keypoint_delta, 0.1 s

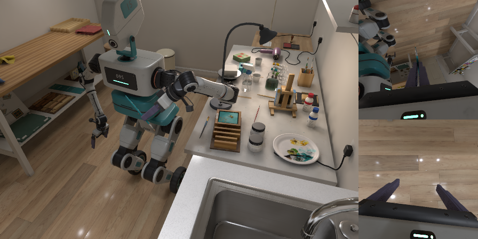R -648 1307 1481, -30 94 16, 48 0 88, 128. L -158 637 874, -70 70 13, -32 -14 -94, 6. Base. Camera 1651, -1 60 80, 100 2 0

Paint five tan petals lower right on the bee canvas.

L442498490509505520508502508
